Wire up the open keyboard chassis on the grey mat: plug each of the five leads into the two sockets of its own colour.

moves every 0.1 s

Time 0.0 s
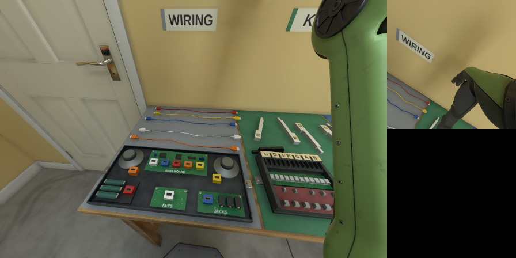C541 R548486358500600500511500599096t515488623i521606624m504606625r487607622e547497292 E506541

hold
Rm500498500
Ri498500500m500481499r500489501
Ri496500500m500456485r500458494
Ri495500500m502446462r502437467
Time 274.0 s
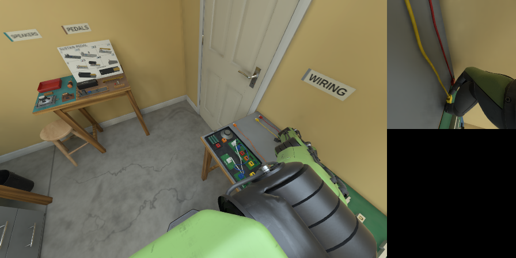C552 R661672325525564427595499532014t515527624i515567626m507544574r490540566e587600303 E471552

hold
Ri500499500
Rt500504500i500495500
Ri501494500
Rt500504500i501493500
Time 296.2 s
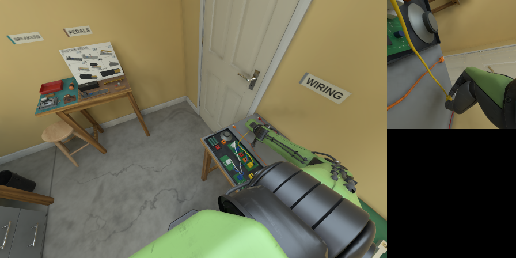C552 R600668385553575540446493584004t515533624i516559625m507545562r490543556e600598284 E471552

R499494486499489510500
R499493484497489511500
R499491481494488514500
R498489479490487516500
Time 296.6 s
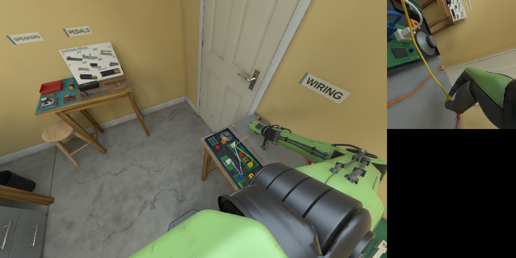C552 R599665378531585543434487574004t515533624i516559625m507545562r490543556e609584283 E471552

R497488477486487516500t500512496
R496487475483488517500t500514495i502487495
R495487473479490517500t501517494i503484494
R495487470476493517500t502518494i503481493
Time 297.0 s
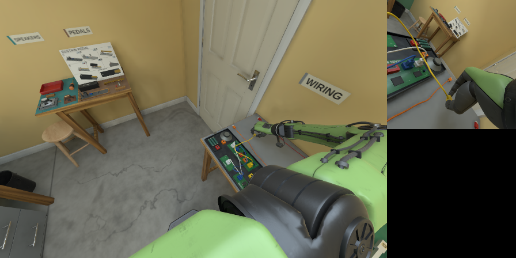C552 R596661367503598521426488566003t515534624i516560625m507545562r490543556e611567291 E471552

R495488467474495516500t502521492i503479491
R495488464474497516500t503523491i504477490
R494489460473500516500
R494491456473502516500
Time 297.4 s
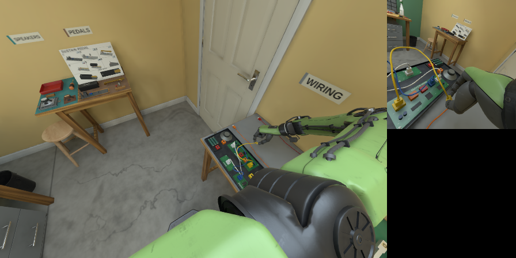C552 R593656349479596483426496567003t515534624i516559625m507545562r490543556e609560297 E471552

R494493452474504515500
R495496450475506515500
R494500448477509514500
R492505449480511514500t503519493i504480492
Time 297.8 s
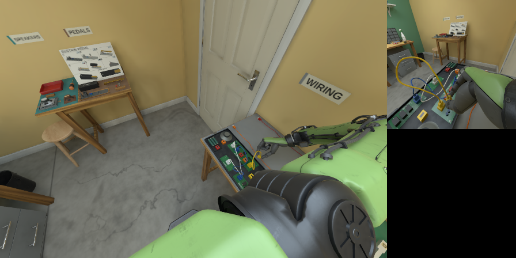C552 R589656327456578455433505574003t515534624i516559625m507545562r490543556e611562293 E471552

R487510453485512513500t501512496i502487495r500501500
R484514458491512512500t501509498i501490497
R483516468496512509500t501509497
R484516478499511505500t502511497i502489497
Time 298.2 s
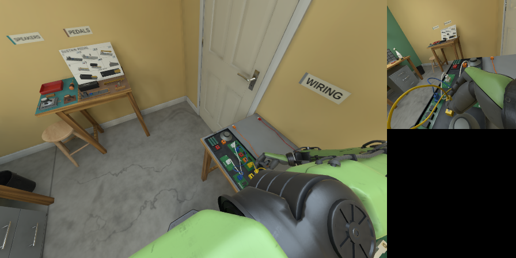C552 R582661311437564456447505584004t515534624i516560625m507545562r490544556e615569279 E471552

R490515489501507500500
R497512496502504497500
R501507500502502497500
hold
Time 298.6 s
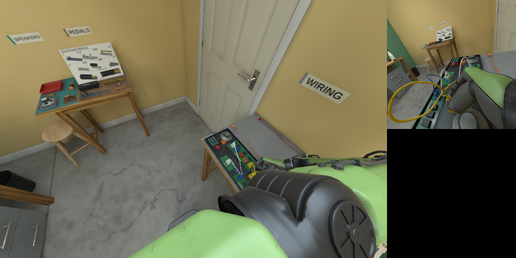C552 R581665309436566461452504587004t515534624i516560625m507545562r490544556e616572274 E471552

hold
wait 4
R499499500
hold
hold
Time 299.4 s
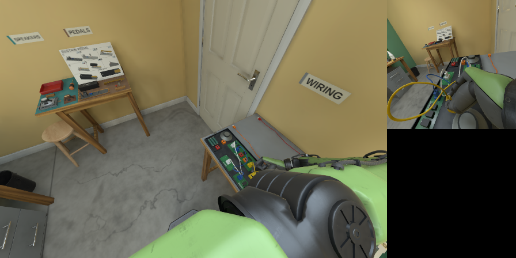C552 R581665310436566461451504587004t515534624i516560625m507545562r490544556e616572274 E471552

hold
hold
R500501500500501499500
R500502500
R500503499500501498500
